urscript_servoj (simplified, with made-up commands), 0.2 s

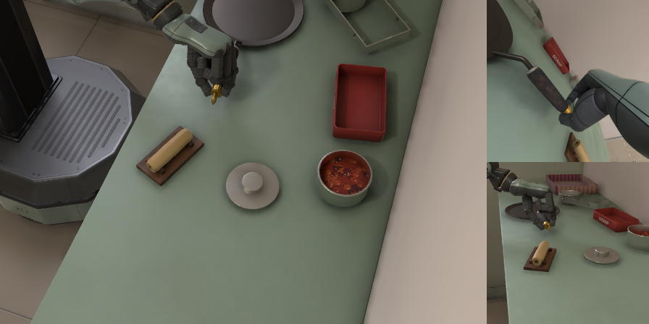R joints 17 9 112 -1 -63 -28, 658 -183 52, 29 -39 -87, 96 9 28, 9, tips 20 36 148, 21 74 150, 9 54 76, -14 52 68. Torso joints 625. Camera 1010 -949 1122, -19 49 -85, 93 36 0
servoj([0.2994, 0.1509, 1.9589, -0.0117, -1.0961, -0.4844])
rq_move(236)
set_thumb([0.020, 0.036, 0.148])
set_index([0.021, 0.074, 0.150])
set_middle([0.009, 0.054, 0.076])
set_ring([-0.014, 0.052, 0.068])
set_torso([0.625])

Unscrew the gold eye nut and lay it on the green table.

servoj([0.3332, 0.0430, 1.9590, 0.0772, -0.7953, -0.4839])
rq_move(255)
set_thumb([0.021, 0.050, 0.144])
set_index([0.023, 0.060, 0.145])
